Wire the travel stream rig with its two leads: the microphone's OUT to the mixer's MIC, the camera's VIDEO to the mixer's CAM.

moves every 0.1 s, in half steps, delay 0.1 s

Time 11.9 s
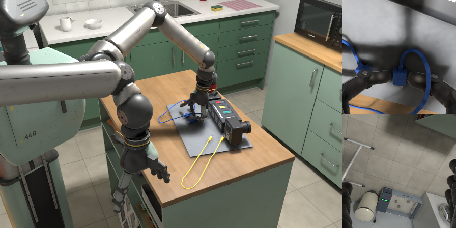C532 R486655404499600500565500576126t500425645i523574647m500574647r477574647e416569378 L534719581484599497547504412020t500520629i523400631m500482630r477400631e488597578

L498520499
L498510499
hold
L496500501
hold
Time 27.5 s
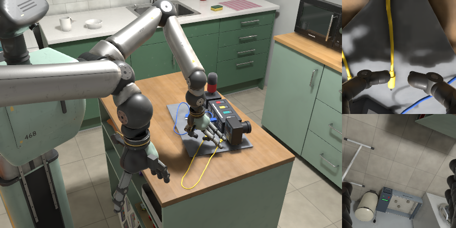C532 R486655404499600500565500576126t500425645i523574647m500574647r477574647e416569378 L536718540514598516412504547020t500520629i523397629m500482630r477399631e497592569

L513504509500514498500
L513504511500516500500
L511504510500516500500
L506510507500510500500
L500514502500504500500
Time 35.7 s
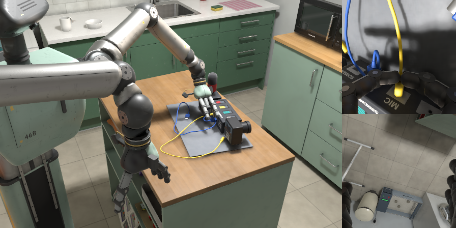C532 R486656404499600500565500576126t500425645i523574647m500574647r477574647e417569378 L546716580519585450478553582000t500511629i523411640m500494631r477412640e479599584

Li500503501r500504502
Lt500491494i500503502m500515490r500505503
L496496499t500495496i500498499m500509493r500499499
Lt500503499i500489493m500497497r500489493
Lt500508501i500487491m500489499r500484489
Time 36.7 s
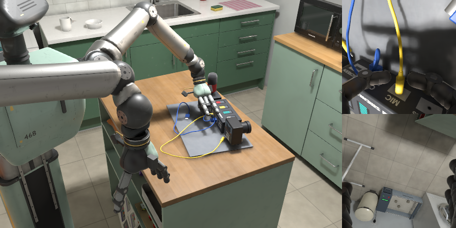C532 R486655404499600500565500576126t500425645i523574647m500574647r477574647e416569377 L546714581519585450478553582020t500520629i523399630m500482630r477397629e478598584

L470432489518482506500r500498498
L461434466532470513500r500497497
L459450450538466520500
L464468447537464524500e512424439
L470482446538462528500
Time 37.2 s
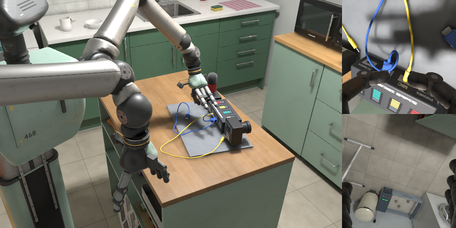C532 R486655404499600500565500576126t500425645i523574647m500574647r477574647e417569378 L537698574517596476455529584020t500520629i523398630m500481630r477400631e471571573

L476490446536462530500
L484496442532462531500
L487500439528462532500
L494506434528462536500
L504514431526462537500
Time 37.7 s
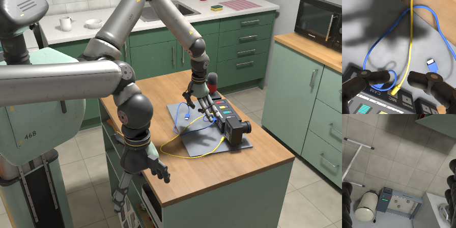C532 R486655404499600500565500576126t500425645i523574647m500574647r477574647e417568378 L531697560490599510425486565020t500520629i523398630m500481630r477400631e490569558

L514528431520468532500
L523536433514476525500e595580450
L523534451508486517500e568568465
L517524475501494506500e537542476
L508510492e516518488
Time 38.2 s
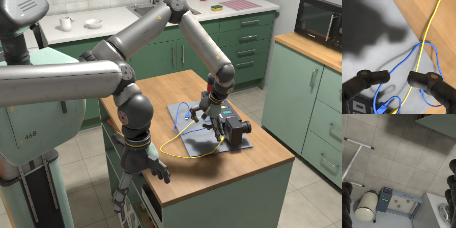C532 R486656404499600500565500576126t500425645i523574647m500574647r477574647e417568378 L536704545464591520419459543020t500520629i523398630m500481630r477400631e509584548

hold
hold
L498498499
hold
hold
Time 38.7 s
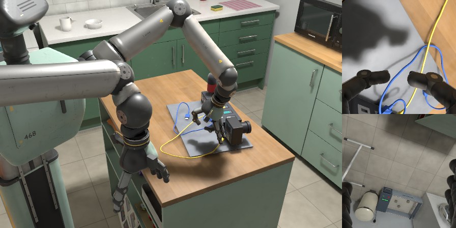C532 R486655404499600500565500576126t500425645i523574647m500574647r477574647e416568378 L537706544464591519419460543020t500520629i523398630m500481630r477400631e510586547

L498514499
L497530497
L497532497
L498524500
L496512501
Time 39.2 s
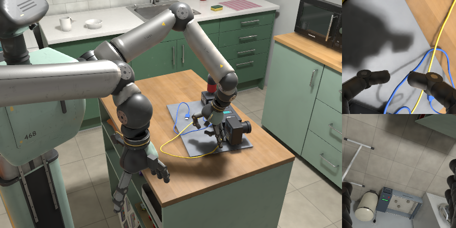C532 R486655404499600500565500576126t500425645i523574647m500574647r477574647e416568378 L537712543464591519419459543020t500520629i523398630m500481630r477400631e513590547

L492502500500498500500
L478498501500490500500r500498498
L467498500500482500500r500498498
L459500494500474500500r500498497
L455498486500466500500r500497497
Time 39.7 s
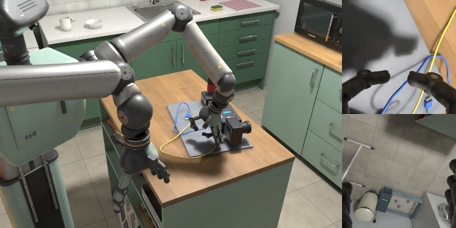C532 R486655404499600500565500576126t500425645i523574647m500574647r477574647e416568378 L533713543463592515415460535020t500520629i523397629m500481630r477399631e509591553

L452498479500462502500
L451498475500464502500r500497496e481506531
L446498474500468502500e479502530
L440500474500472500500r500497496e476500529
L439500478500478500500
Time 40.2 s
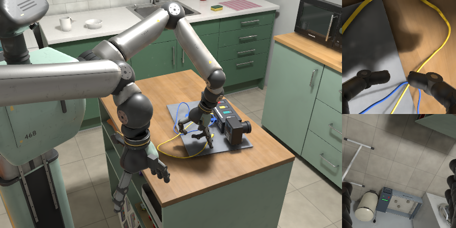C532 R486656404499600500565500576126t500425645i523574647m500574647r477574647e417568377 L520713537460592503409460506020t500520629i523397629m500481630r477399630e502591563

L438498482499484502500r500496496
L446498489499492502500r500496495
L457500494
L475500498r500499498
Lr500500498
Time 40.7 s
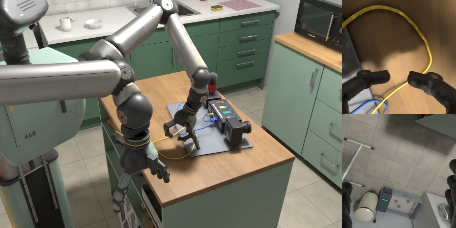C532 R486655404499600500565500576126t500425645i523574647m500574647r477574647e417568378 L507713533460592499408460497020t500520629i523397629m500481630r477398629e497588566

Lr500500497
Lr500499497
Li500501501r500498496
L494500499r500497495
L486500495r500496494
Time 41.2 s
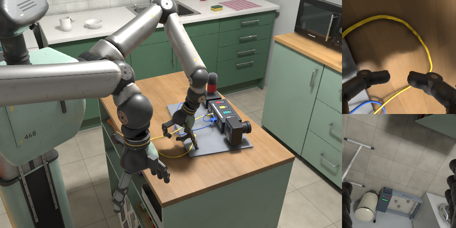C532 R486656404499600500565500576126t500425645i523574647m500574647r477574647e417568378 L506713533460592499408460497020t500520629i523397629m500481630r477399630e497588566

L481498490r500495493
L479498489i500502501r500494492
L482496492r500494491
L489484497r500492489
L497470503500502500500r500498498
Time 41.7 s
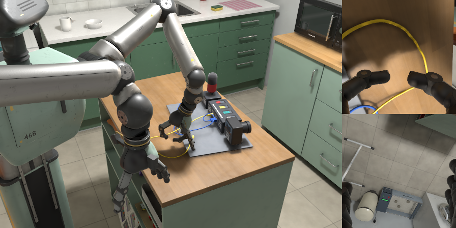C532 R486655404499600500565500576126t500425645i523574647m500574647r477574647e417568378 L503713531460592499408460497020t500520629i523398629m500481630r477395627e497588567

L500456516501512498500i500499500r500502502
L500450533501526498500r500504504
L501458547502550493500r500501501e487446470
L502470557501572489500
L501482555501580489500r500499499
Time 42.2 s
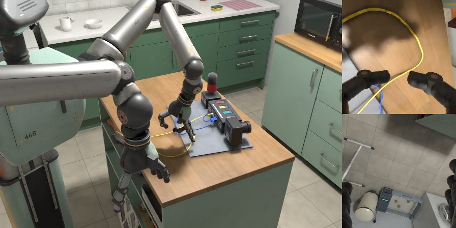C532 R486655404499600500565500576126t500425645i523574647m500574647r477574647e417568378 L503703538464593508409463517020t500520629i523397629m500481630r477398630e492576563

L503488553501584489500
L502492549499582488500
L501494547495580489500
L501494545493582489500
L500494543494582491500e438486532
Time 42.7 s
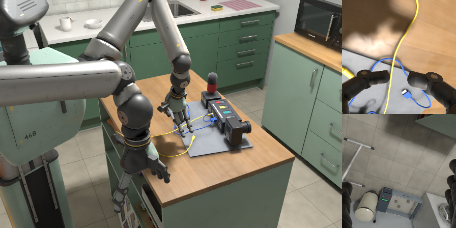C532 R486655404499600500565500576126t500425645i523574647m500574647r477574647e417568378 L505700554491596526449473582020t500520629i523398629m500481630r477399630e482565560

L500496543492584492500e426492541
L500498543490584494500e422490536
L500498543490582494500
L502498543489582497500
L504496542489582499500
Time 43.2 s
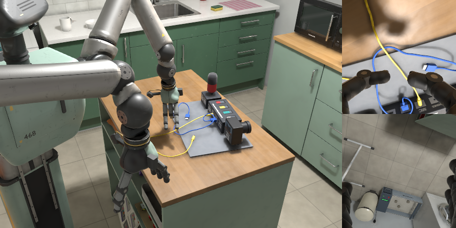C532 R486655404499600500565500576126t500425645i523574647m500574647r477574647e417569378 L507700565515598514520484597020t500520629i523398629m500481630r477399630e461562569

L504496542490584500500e471500509
L504498542488584503500e499502502
L507500544489582505500e517508502
L509500545491582506500
L511500547491584506500
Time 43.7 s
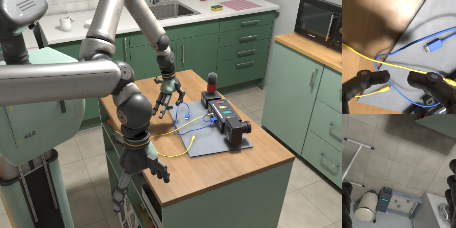C532 R486656404499600500565500576126t500425645i523574647m500574647r477574647e417569378 L510700576514599490583494555020t500520629i523398629m500481630r477399631e461564571

L512500550492582508500
L514504556494580510500
L517512562496574509500
L517520562498558509500
L513524544499532504500
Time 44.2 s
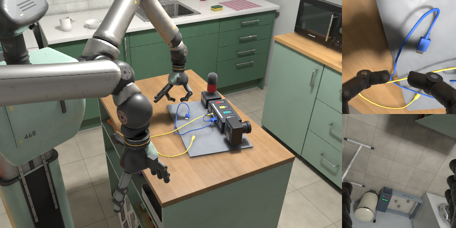C532 R486655404499600500565500576126t500425645i523574647m500574647r477574647e417569378 L514702591494598480599503486020t500520629i523398630m500481630r477399631e479572570

L506524523500510500500
L499512511
hold
hold
L500498498500500500500
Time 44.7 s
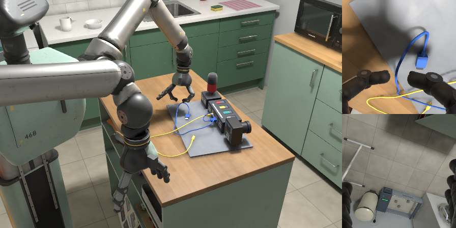C532 R486655404499600500565500576126t500425645i523574647m500574647r477574647e416569377 L515706596492598481597504477020t500520629i523398630m500481630r477399631e481576571

hold
L498500500
hold
hold
L493506498500498500500
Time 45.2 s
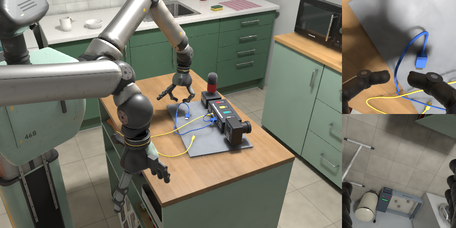C532 R486656404499600500565500576126t500425645i523574647m500574647r477574647e417569378 L516707596491598481597504477020t500520629i523398630m500481630r477399631e481576571

L489520497500496500500
L491532496500496500500
L495536497
L504532499
L514522497
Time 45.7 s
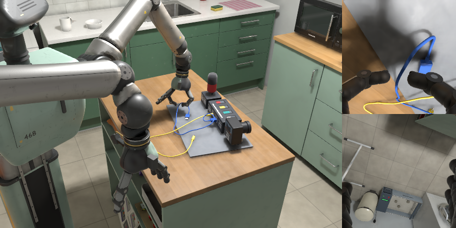C532 R486655404499600500565500576126t500425645i523574647m500574647r477574647e417569378 L515713596492598480598504479020t500520629i523398630m500481630r477399631e483580573

L521514495
L527510493
L527510491
L523508494
L514504497
